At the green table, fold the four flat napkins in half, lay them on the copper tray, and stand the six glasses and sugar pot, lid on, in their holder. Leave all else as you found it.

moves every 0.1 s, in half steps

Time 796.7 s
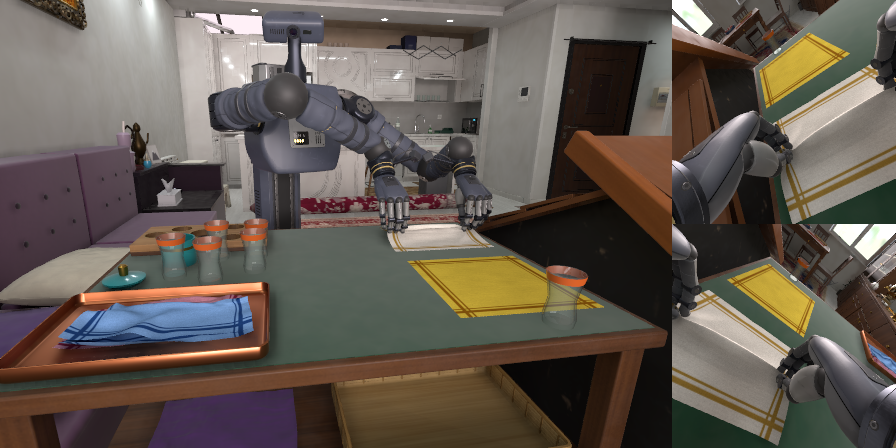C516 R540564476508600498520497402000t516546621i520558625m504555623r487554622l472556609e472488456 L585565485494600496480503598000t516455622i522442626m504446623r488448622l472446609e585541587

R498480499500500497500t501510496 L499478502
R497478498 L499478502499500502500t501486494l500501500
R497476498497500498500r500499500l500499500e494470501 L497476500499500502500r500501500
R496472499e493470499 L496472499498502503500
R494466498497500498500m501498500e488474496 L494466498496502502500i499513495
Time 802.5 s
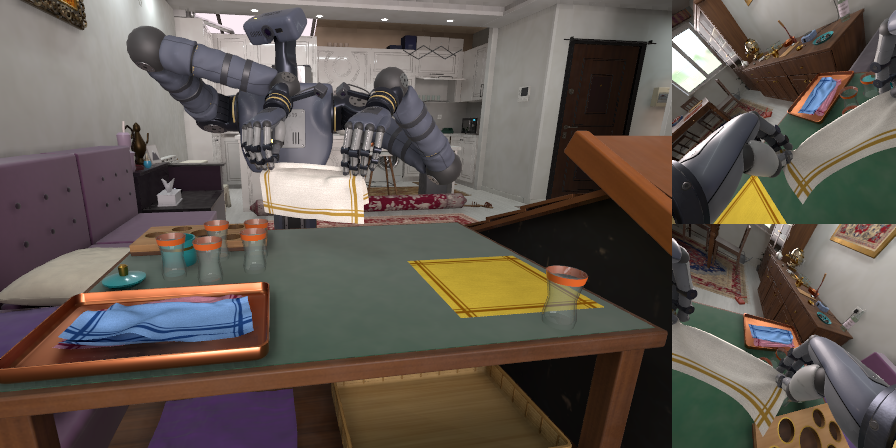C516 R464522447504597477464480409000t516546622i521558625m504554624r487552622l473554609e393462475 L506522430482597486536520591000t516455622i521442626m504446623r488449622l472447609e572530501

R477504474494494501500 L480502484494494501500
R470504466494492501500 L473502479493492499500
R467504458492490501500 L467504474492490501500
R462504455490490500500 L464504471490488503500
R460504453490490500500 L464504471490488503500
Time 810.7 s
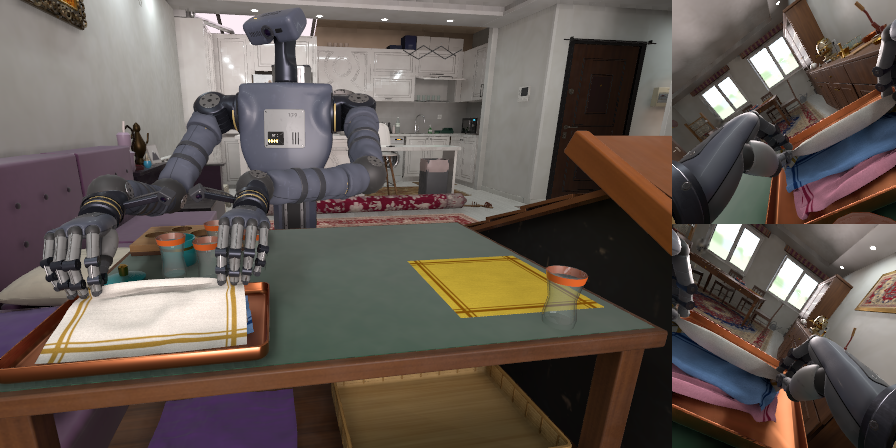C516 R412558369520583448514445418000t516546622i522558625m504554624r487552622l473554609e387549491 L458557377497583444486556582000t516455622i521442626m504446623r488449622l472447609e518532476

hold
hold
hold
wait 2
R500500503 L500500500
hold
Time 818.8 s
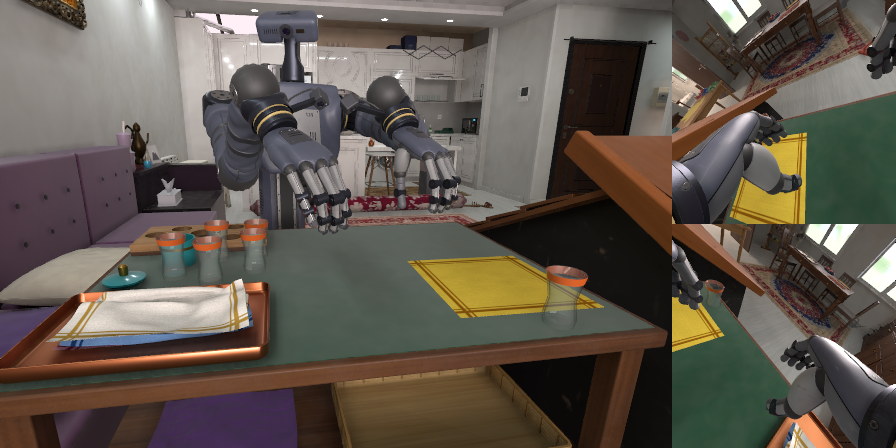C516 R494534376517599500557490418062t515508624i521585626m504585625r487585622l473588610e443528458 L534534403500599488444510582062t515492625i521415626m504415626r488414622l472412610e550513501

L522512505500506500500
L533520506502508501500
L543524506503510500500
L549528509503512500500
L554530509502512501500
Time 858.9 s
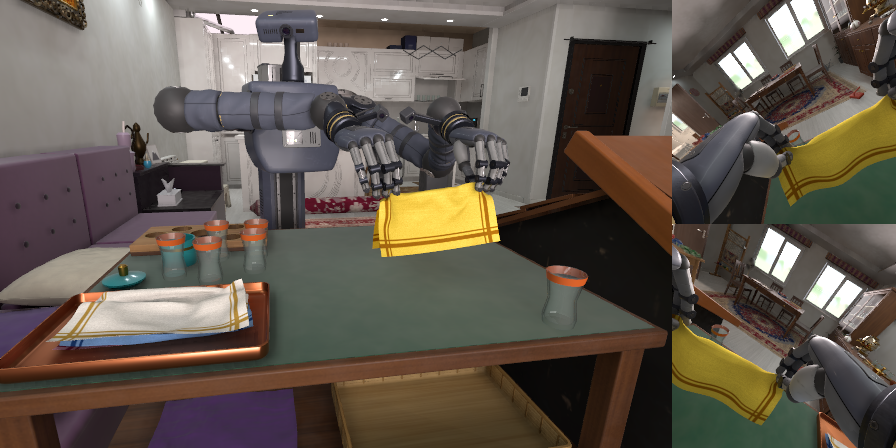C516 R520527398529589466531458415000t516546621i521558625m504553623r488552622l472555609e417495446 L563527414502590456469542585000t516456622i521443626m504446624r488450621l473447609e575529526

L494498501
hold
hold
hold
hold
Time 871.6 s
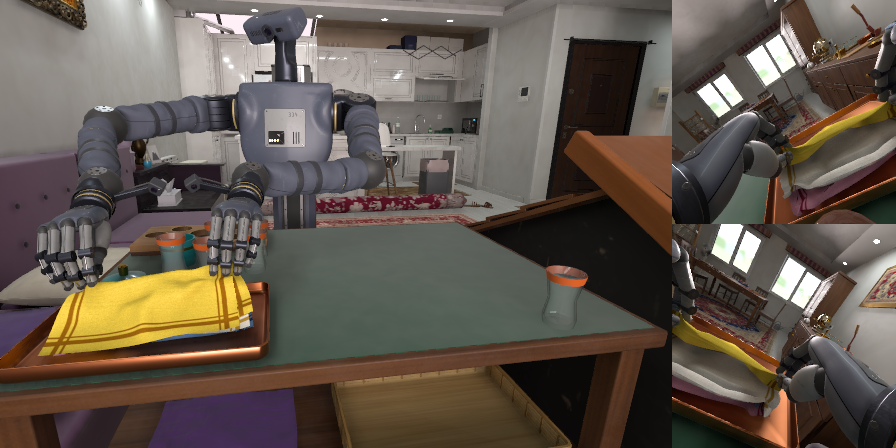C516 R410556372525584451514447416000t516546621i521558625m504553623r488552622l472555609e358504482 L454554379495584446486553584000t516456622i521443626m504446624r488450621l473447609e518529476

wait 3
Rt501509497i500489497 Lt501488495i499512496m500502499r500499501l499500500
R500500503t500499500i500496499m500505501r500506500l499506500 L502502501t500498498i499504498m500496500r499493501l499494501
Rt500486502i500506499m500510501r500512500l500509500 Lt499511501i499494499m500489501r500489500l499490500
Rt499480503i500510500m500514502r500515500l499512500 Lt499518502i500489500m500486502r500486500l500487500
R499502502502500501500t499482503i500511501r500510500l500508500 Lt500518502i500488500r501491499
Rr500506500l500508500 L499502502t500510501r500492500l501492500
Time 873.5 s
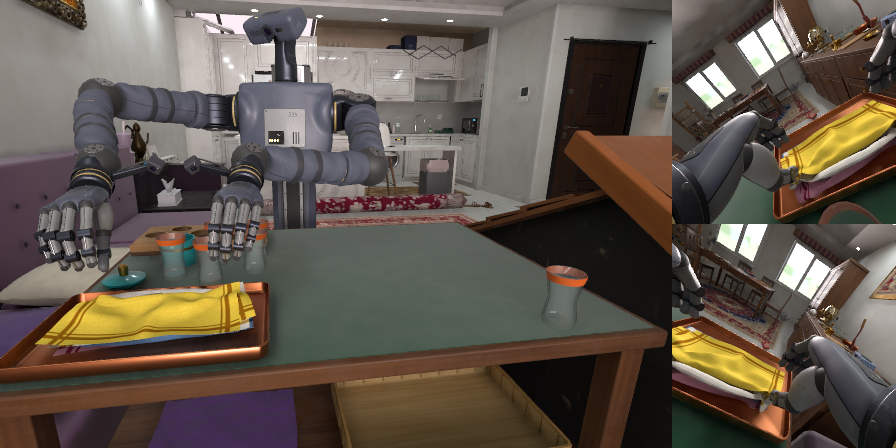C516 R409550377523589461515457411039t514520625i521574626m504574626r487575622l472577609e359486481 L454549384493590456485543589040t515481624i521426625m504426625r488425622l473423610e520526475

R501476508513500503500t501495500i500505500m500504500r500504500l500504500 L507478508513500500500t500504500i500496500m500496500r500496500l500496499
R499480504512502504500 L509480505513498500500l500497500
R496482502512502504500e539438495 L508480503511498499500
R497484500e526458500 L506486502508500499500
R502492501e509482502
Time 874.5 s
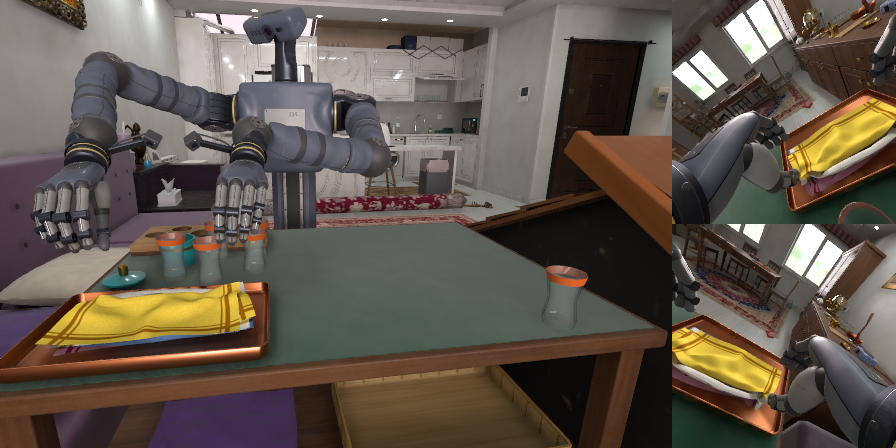C516 R409543378520594471516468407049t515515625i521579626m504578626r487579622l472581609e363475481 L456543386494594466485533593047t515484624i521422625m504422625r488421622l473419609e520522473

Re474534507
Re477534507
Re478536508
Re480538509
Re483544505
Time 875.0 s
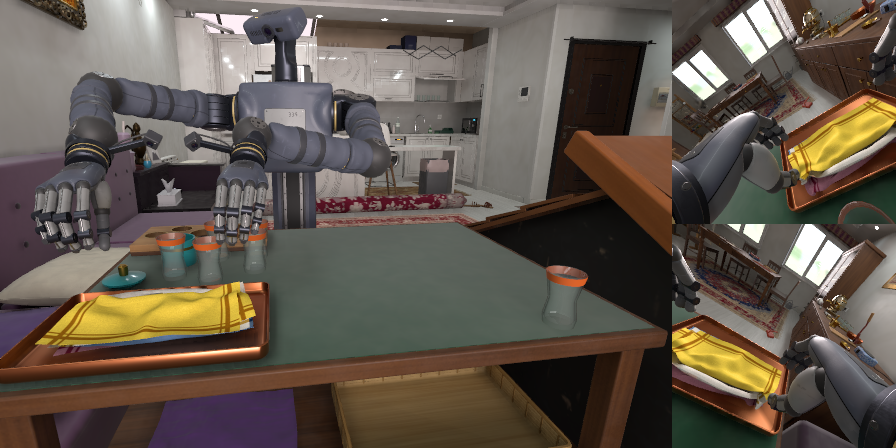C516 R409543378520594471516468407049t515515625i521579626m504578626r487579622l472581609e357486482 L456544386494594466485533593047t515484624i521422625m504422625r488421622l473419609e520522473

Re486544504
Re487542507
Re492542507 Le500498497
Re494542508
R500492500504500501500t500497500i500502500m500503500r500503500l500503500 L504492501506500499500t500503500i500497500m500497500r500497500l500497500
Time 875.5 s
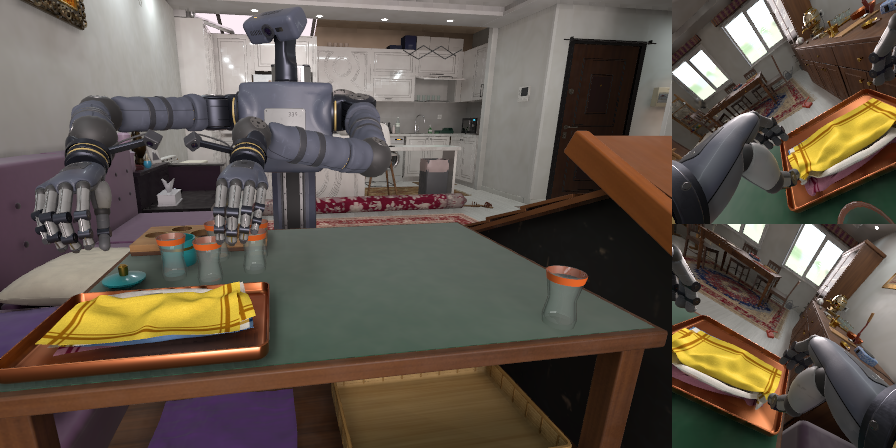C516 R409543378520594471516468407049t515515625i521579626m504578626r487579622l472581609e355499484 L456543386494594466485533593047t515484624i521422625m504422625r488421622l473419609e520521473

R499480502510502503500e507492495 L510480503514498498500
R502468504516500505500t500495500i500505500m500505500r500505500l500504500 L515468507517498498500t500506500i500495500m500495500r500495500l500495500
R502464504519500505500r500504500l500503500 L515464507520500498500
R502466504516500505500t500496500i500505500m500505500r500505500l500505500 L515466507518500499500t500505500i500495500m500495500r500495500l500496500
R500470503515502504500l500503500 L513470506517498498500r500497500
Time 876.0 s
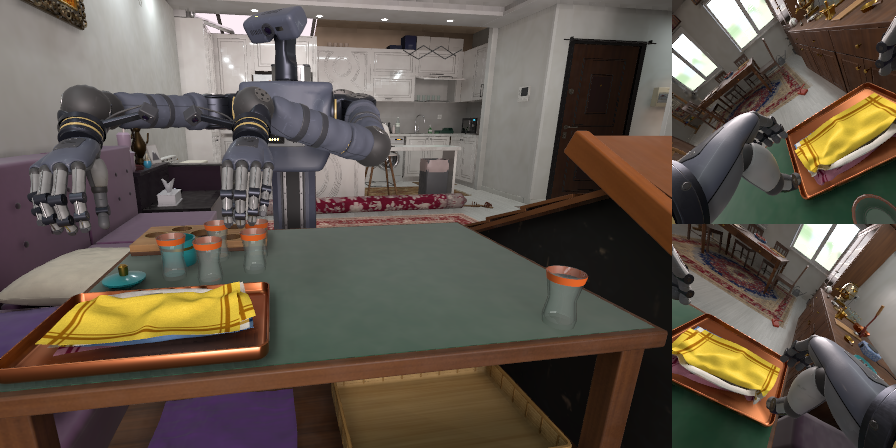C516 R408535380516598484517482403060t515509625i521584626m504584626r487585622l472587609e358494481 L460535388495598481484518597060t515491624i521416625m504416625r487415622l472412609e520514471

R500476503513502503500t500497500i500503500m500503500r500503500l500502500 L510478503512498497500t500503500i500497500m500497500r500497500l500498500
R500482503510500503500l500501500 L508484503508500499500
R502490501 L505490504506500499500
R503496500502500501500 L502496501
hold
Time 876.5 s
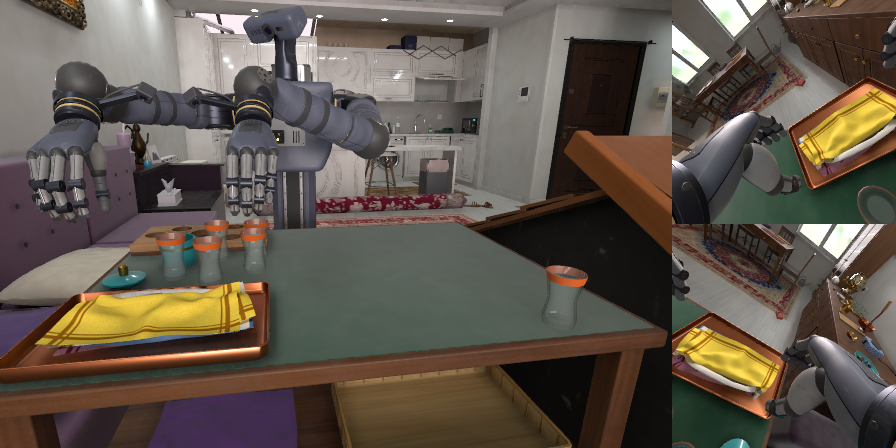C516 R409531380514599492516490402065t515507625i521587626m504587626r487588622l472589609e361491479 L462531389497599489484510598065t515493624i521413625m504413625r487412622l473412610e518510470

L500502500
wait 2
R499502502
R497504500 L503504500
hold
L500502500
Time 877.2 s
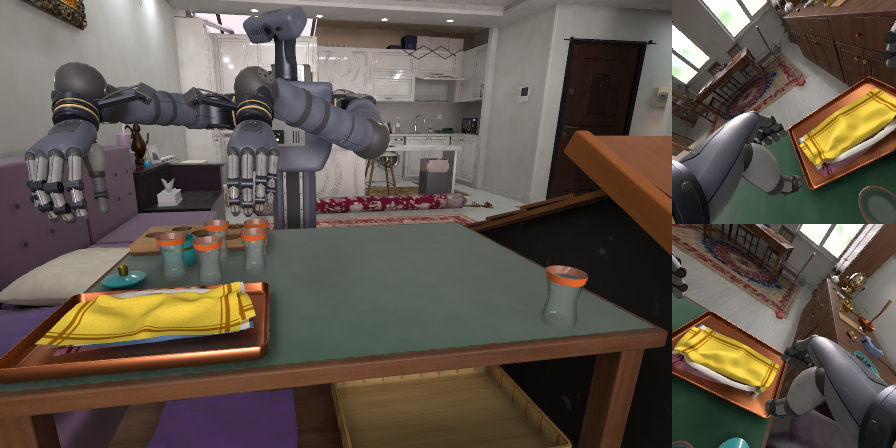C516 R408531380513599492516490402065t515507625i521587626m504587626r487588622l472589609e361491480 L462531389497599489484510598065t515493624i521413625m504413625r487412622l473412610e519510470

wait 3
Lt500502500i500497500m501498500r500501500
Lt500508501i501491501m501494501r500516496l501506501
Lt500514500i502485500m502487500r501539479l504532496
Lt501515499i502486499m502484500r502542459l507549475
Lt501511498i502491498m502487499r503528451l505539453
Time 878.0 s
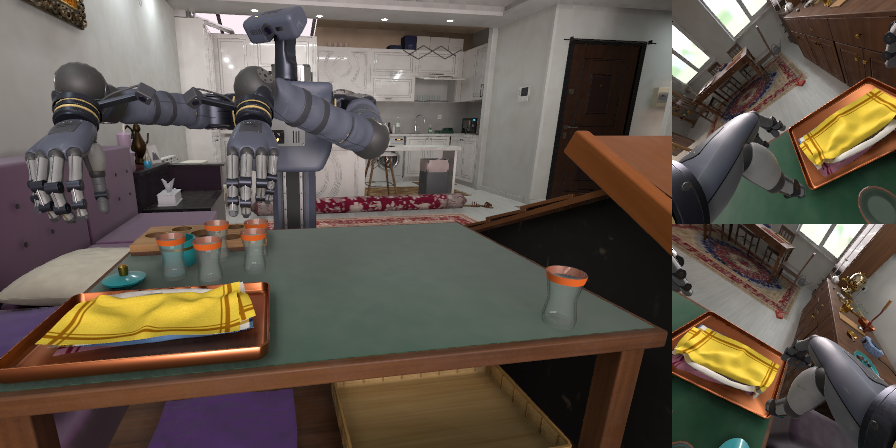C516 R408531380513599492516490402065t515507625i521587626m504587626r487588622l472589609e361491480 L462531389497599489484510598093t515507624i523398625m506401626r488451600l477447605e518510470

Ll502514456
Ll499500478
Lm500499500r500499497l500497493
Lr500500499l500499497
Rt500498500i500503500m500502500r500499500
Rt500492500i501509500m500506500r500484496l501493501
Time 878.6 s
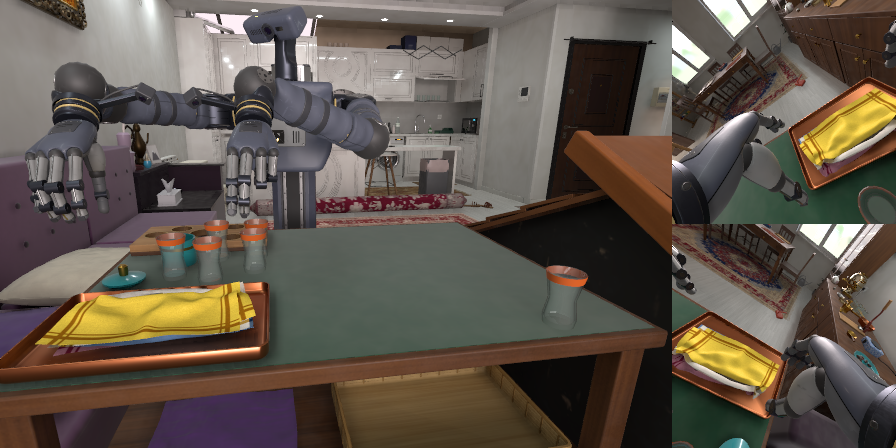C516 R408531380513599492516490402066t515506625i521588626m504587626r487587622l472589609e361491480 L462531389497599489484510598096t515513623i524394624m507393625r490460566l479461560e518510470

Rt500486499i502515499m501513500r501461479l505467497
Rt500484499i502514499m502516500r502458459l507451475
Rt500488498m502513499r502472451l504461453
Ri501504499r502491467l501486456
Rl499500476
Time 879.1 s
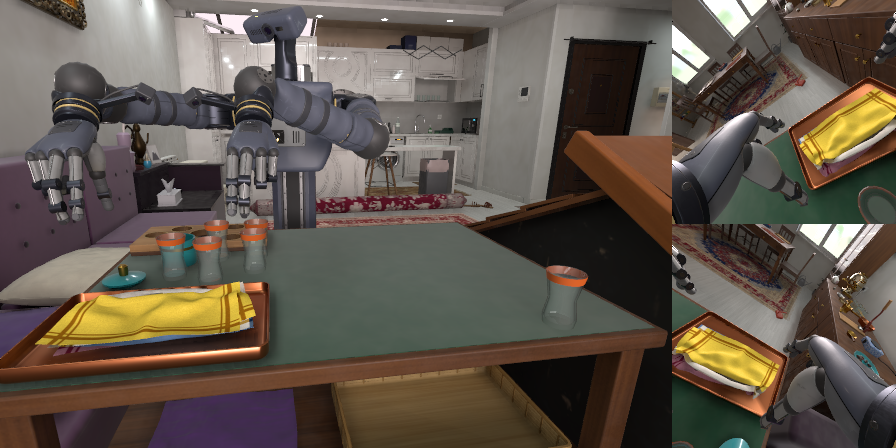C516 R408531380513599492516490402096t515488623i524605624m506606625r489540570l478537568e361491480 L462531389497599489484510598096t515513623i524394624m507393625r490460566l479461560e518510470

Rl500503493
Rr500500499l501501497
hold
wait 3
L502502501
R504502501 L504502501 B500500498
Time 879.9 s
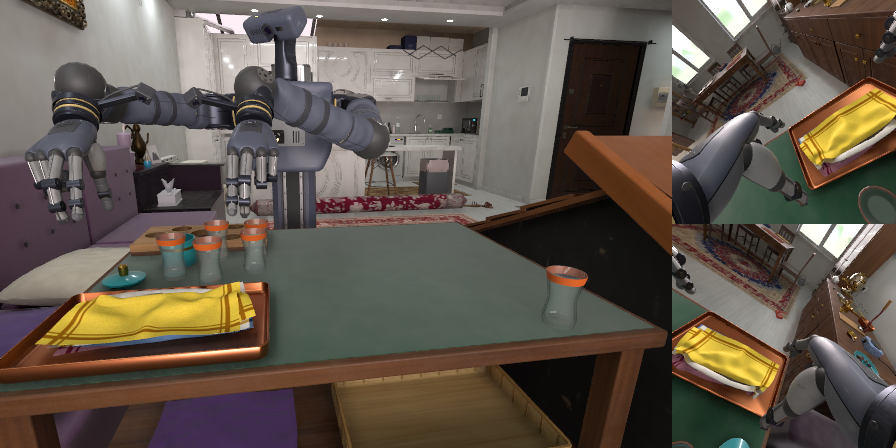C516 R408531380513599492516490402096t515487623i524606624m506606625r490540566l479539560e361491480 L462531389497599489484510598096t515513623i524394624m507393625r490460566l479461560e519510470

R508502499500498500500 L507502501 B500500495
R510502497 L510502500502498501500 B500500491
R514502496500498500500 L513502500 B500500488
R519502495500496500500 L518502499500496500500 B500500485
R528502494500496500500 L526502500 B500500482
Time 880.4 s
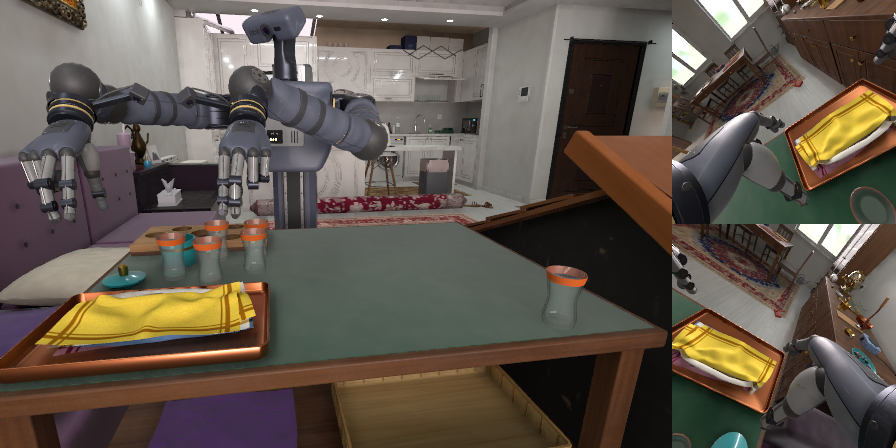C516 R404531382513599492515490402096t515487623i524606624m506606625r490540566l479539560e360491482 L458531389496599489486510598096t515513623i524394624m507393625r490460566l479461560e517511468

R533500490500496500500 L533502500500494500500 B500500480
R540500488500494500500 L538502500500492500500 B500500480
R547502486500492500500 L543500501500494500500 B500500479
R552502485500492500500e538492481 L548500500500494500500 B500500479
R550502486500492500500e536490480 L548502500500492500500e536498500 B500500479
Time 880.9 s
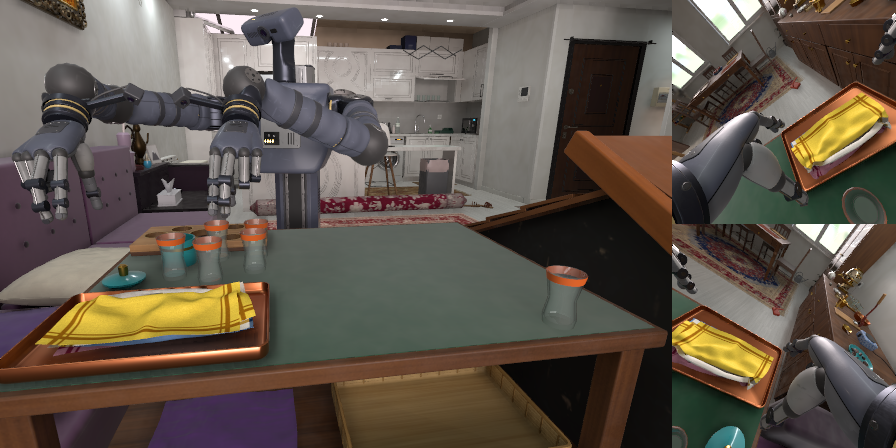C516 R402531382513599492513490401096t515487623i524606624m506606625r490540566l479539560e362491484 L456532389496599489488510599096t515513623i524394624m507393625r490460566l479461560e517513464

R548500484500492500500 L548502500500492500500e536492500 B500500480
R550500486500494500500 L547500499500492500500 B500500482
R548504487500494500500 L546506500501492498500 B500500485
R544502486500494500500 L541502499500494500500 B500500488
R537502489499494502500 L537502499500494500500 B500500490
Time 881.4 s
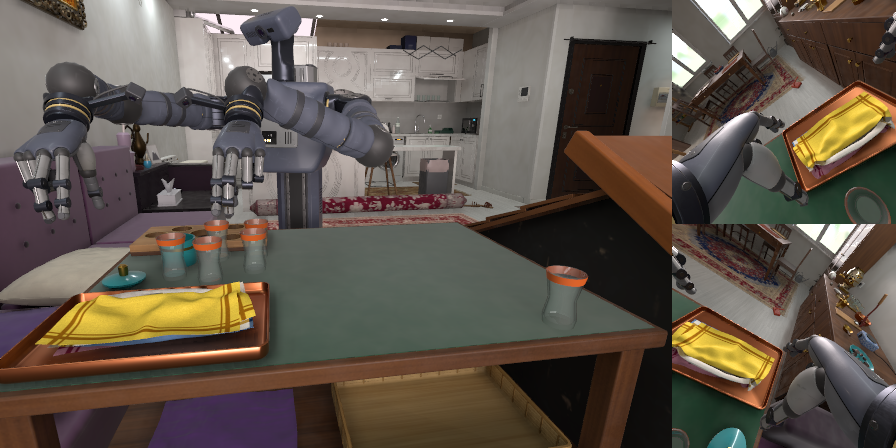C516 R403531382513599493514491401096t515487623i524606624m506606625r490540566l479539560e367491485 L457531389496599489487510599096t515513623i524394624m507393625r490460566l479461560e520514461

R530502491497494500500 L530502501 B500500494
R523502493498496499500 L522502502500496500500
R521502493 L518502499
R517500495500498500500 L516502500500498500500
R508500499 L510502500
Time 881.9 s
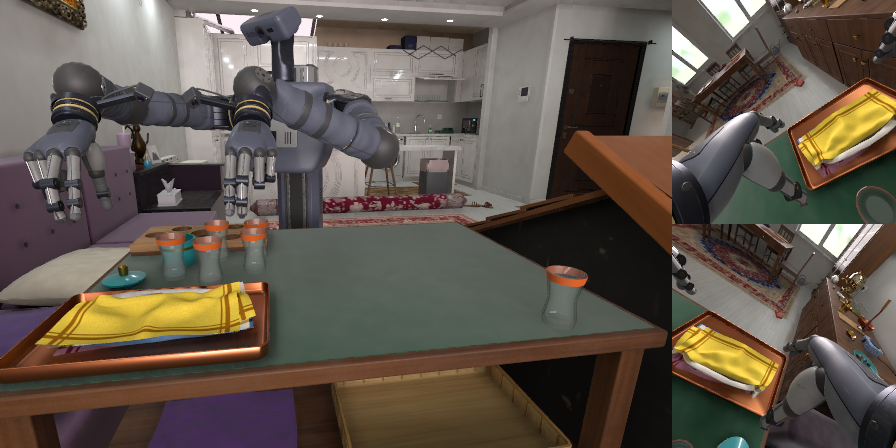C516 R408531381513599492516490402096t515487623i524606624m506606625r490540566l479539560e372492484 L461531389496599489484510598096t515513623i524394624m507393625r490460566l479461560e523515461

R504502501 L504502501
hold
R500502500
hold
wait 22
R502504504t500501500i500499500 L514504498t500498500i500501500m500501500
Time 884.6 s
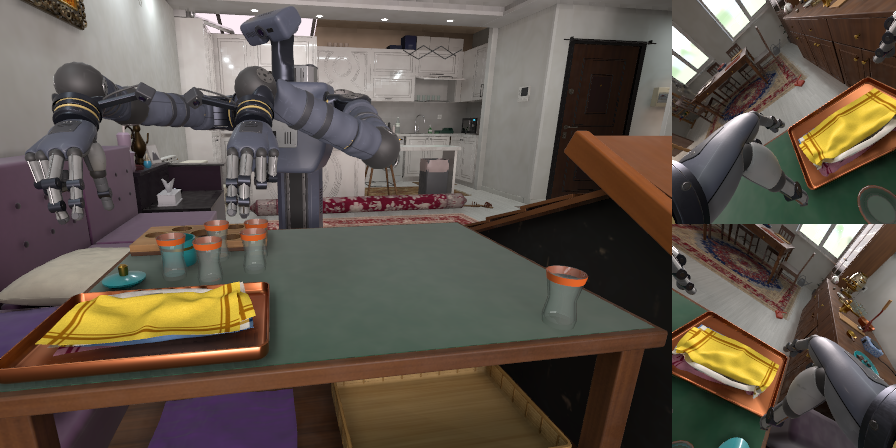C516 R408531381514599492516490402096t515487623i524606624m506606625r490540566l479539560e372492484 L462531389496599489484510598096t515513623i524394624m507393625r490460566l479461560e523515461

R504504508502502501500t500502501i500498501m500498501 L529504495500498500500t500499500
R506506512 L545506495t500493502i500504501m500505500r500499499l500500499
R508506516502502501500t500502501i500498501m500497500 L556506493503496500500t500498501i500501501m500503500r500499500
R507508521500504503500 L569508491
R508508522500504503500t500502501i500498501m500498500 L576508488501496498500t500501500i500501500m500501500l501500500
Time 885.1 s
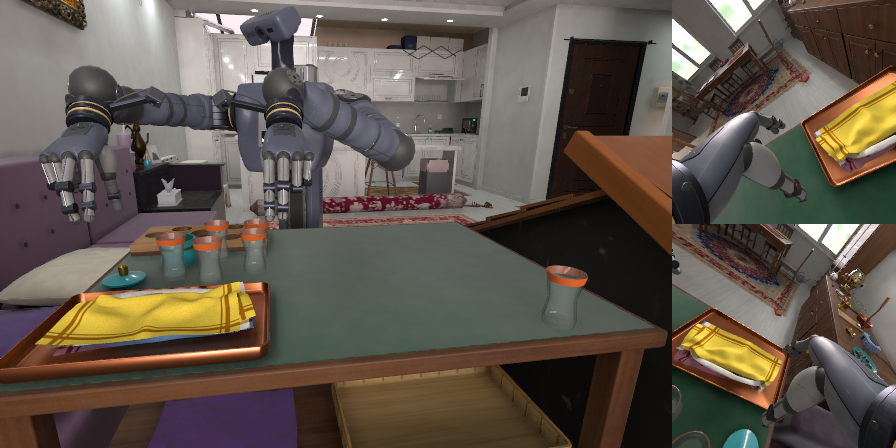C516 R409532384512599493514491401096t515490624i524603625m506603625r490540566l479539560e368492485 L475533387497599490482509598096t515509624i524396625m507397625r490459566l478461559e532516463

R510510523503504502500t500506502r500500499 L580510486501496498500
R510510523503504502500t500503500i500498500m500498500 L580508486500496500500t500499500i500502500m499500500e550492514
R510510523502504501500t500504501i500499500m500498500 L580510489502494501500t500494501i500503501m500503500r500500499
R507510523502504501500t500509502i500497501m500495500r500500498l500500498 L580510489503496500500t500497500i500502500r500501500
R507510523503504502500t500501500i500499500m500499500r500500501l500499500 L578510488501496498500t500494501i500504500m500503500
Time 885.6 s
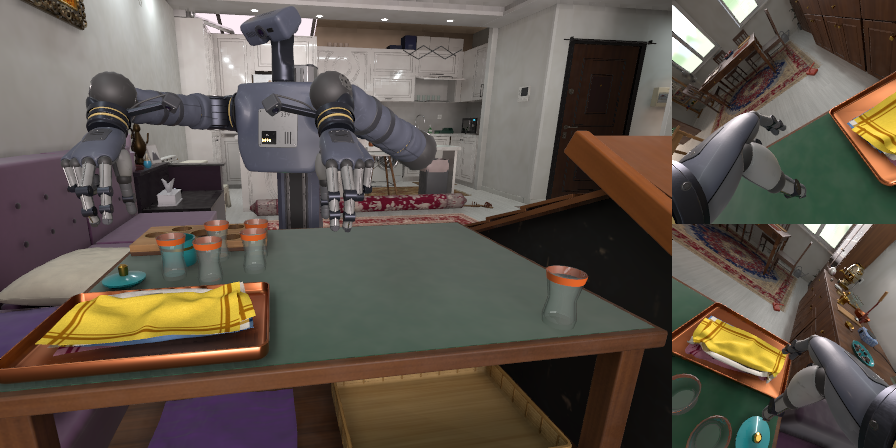C516 R412535391509599494510493401086t515499626i524600626m506599625r490540565l479539559e364491488 L500535384498600492478508597089t515504625i524401626m506400625r490460566l479461559e546517468

R510510523503504502500t500504501i500496501m500497500r500500499l500500499 L578508488501496498500t499500500i500502500m500502500
R508508522502504504500t500495499i500500499m500499500r500500501l500500501 L580510489501494498500t500495501i500502501m500503501
R508508522502504504500t500502500i500499500m500495500r500500499l500500499 L580508486t500500499i500501500m500502500
R510510523502504501500t500497499i500500499m500499500r500500501l500500501e493484505 L578508488503496500500t500496500i500503500m500503500r500500499
R510510523502504501500t500500499i500497500m500498500e493486505 L578508488503494500500t500501499i500500499r499500500e529488515
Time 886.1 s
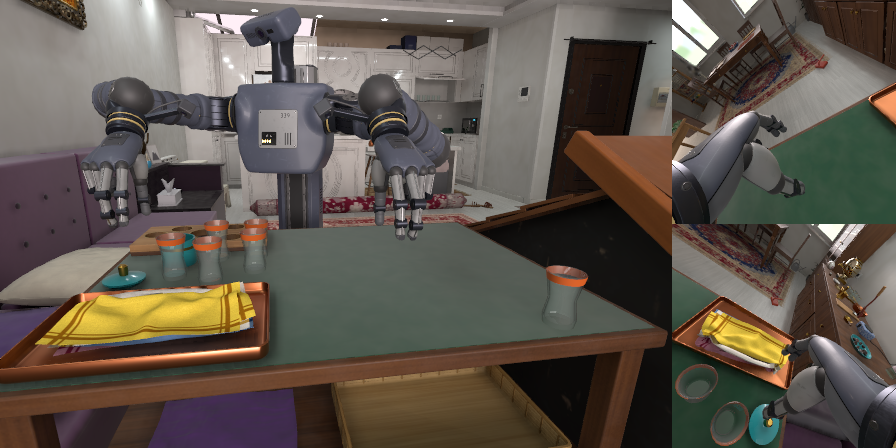C516 R414537398506600495506495400084t515497625i524597626m506596625r490540565l478539559e361489489 L522537380499600494473506596081t515501625i524405626m506404625r490460566l479461559e555516473

R508508522503504502500t500500499 L578508488t500498500i499500500m500502500e529484515
R508508522503504502500t500502499i500497500m500498500 L578508488500496500500t500491501i500503501m500505500r500499498l500500498e526486515
R508512522502504501500t500499500i500501500m500499500 L580512489501494498500t500497500i500502500m500501500r500499500l500500501
R508510522502504501500t500506501i500497500m500496500r500500499l501500499 L578510488501496498500t500493500i500505500m500504500r500499498l500500499
R507510523502504504500t500502500i500501500m500499500r499500500l501500500 L578510488501496498500t500503499i500497499m500501500r500500501l500500501
